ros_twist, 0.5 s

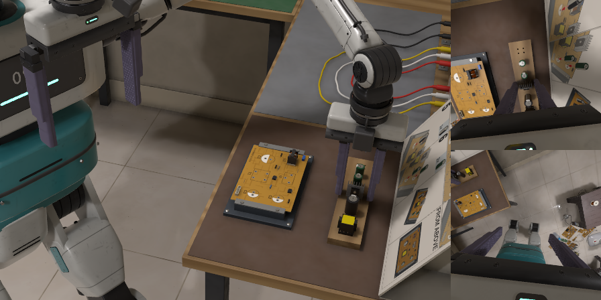R 305 5 317, 0 0 -100, 0 -100 0, 128. L 472 428 32, 0 0 -100, 87 48 0, 45. Base. Camera 976 -418 877, -55 56 -62, 70 71 2

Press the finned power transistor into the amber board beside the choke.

right_twist: {linear: {x: 0.000, y: 0.000, z: 0.000}, angular: {x: 0.00, y: 0.00, z: 0.00}}
right_gripper: {position: 0.128}
left_twist: {linear: {x: 0.000, y: 0.000, z: 0.000}, angular: {x: 0.00, y: 0.00, z: 0.00}}
left_gripper: {position: 0.000}
cmd_vel: {linear: {x: 0.000, y: 0.000}, angular: {z: 0.000}}
